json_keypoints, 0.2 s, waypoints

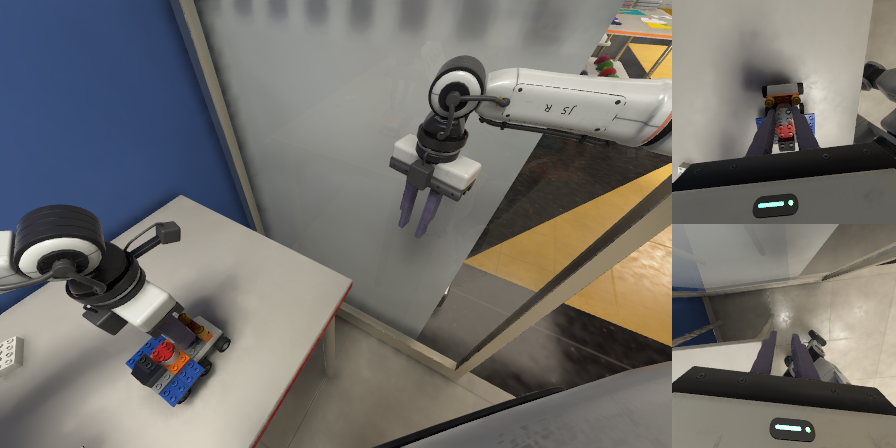R 448 -260 178, 0 1 -100, -87 -50 0, 28. L 384 203 96, 1 -1 -100, -67 -75 0, 31. Base. Head -15 47. Camera 145 -21 562, 66 -18 -73, -26 -97 0
{"right": {"points": [448.1, -261.3, 298.2, 468.9, -248.6, 178.3, 427.6, -272.2, 178.1]}, "left": {"points": [382.2, 203.6, 216.1, 366.9, 183.8, 96.0, 400.6, 221.7, 96.2]}, "base": [0.0, 0.0, 0.000], "head": [-0.262, 0.821]}

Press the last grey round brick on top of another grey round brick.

{"right": {"points": [449.3, -260.6, 298.0, 469.9, -248.0, 178.0, 428.6, -271.7, 177.9]}, "left": {"points": [381.8, 204.6, 210.1, 375.5, 196.7, 90.1, 388.8, 211.7, 90.1]}, "base": [0.0, 0.1, 0.000], "head": [-0.260, 0.821]}
